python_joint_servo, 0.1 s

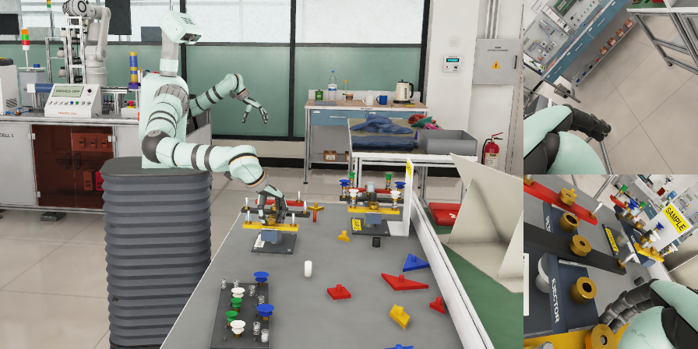R joints -15 70 28 69 128 -85 -39, 310 -658 914, 0 0 -100, 91 41 0, 30, tips 13 17 104, 20 59 106, 6 60 105. L joints 5 64 24 122 102 -105 45, 400 410 1039, 0 0 -100, -98 17 0, 81, tips 13 10 103, 18 -89 104, 3 -90 105. Torso joints 273. Base. Camera 79 -2085 1382, 14 96 -23, 99 -14 1
right.servo_j([-0.265, 1.214, 0.492, 1.202, 2.229, -1.477, -0.680])
right.gripper.move(0.030)
right.move_thumb(0.013, 0.017, 0.104)
right.move_index(0.020, 0.059, 0.106)
right.move_middle(0.006, 0.060, 0.105)
left.servo_j([0.086, 1.112, 0.423, 2.136, 1.775, -1.826, 0.784])
left.gripper.move(0.081)
left.move_thumb(0.013, 0.010, 0.103)
left.move_index(0.018, -0.089, 0.104)
left.move_middle(0.003, -0.090, 0.105)
torso.move(0.273)
base.move(0.000, 0.000, 0.000)

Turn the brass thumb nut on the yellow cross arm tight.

right.gripper.move(0.026)
right.move_thumb(0.013, 0.016, 0.104)
right.move_index(0.020, 0.053, 0.106)
right.move_middle(0.006, 0.055, 0.105)
